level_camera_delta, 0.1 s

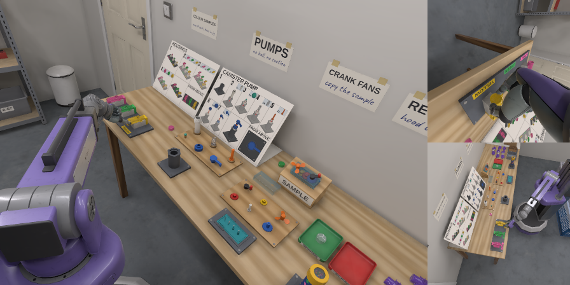R -341 695 959, 75 57 35, -61 38 69, 6, tips 15 29 122, 15 67 123, 7 33 70, -8 28 64, -17 32 57. Base. Camera 745, 6 63 78, 100 -10 0

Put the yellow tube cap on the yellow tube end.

R503501503500500500494t501510497i501490498m500500500r499500499l501500501 B500500500
